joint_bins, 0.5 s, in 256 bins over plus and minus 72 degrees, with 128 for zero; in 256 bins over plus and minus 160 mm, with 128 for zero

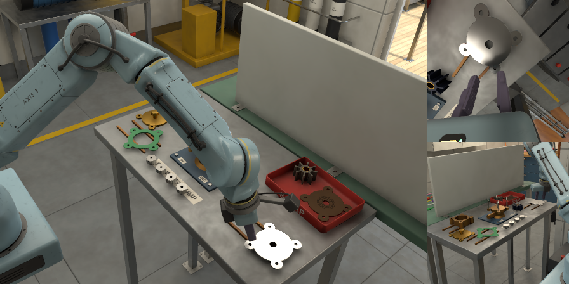R joints 19 44 -46 93 34 55 118, 470 -432 58, 21 -16 -96, -59 -80 0, 33. Torso joints 478. Base. Camera 31 -811 717, 52 60 -60, 78 -63 4

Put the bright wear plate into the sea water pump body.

130 129 131 132 133 123 124 118 128 128 128 128
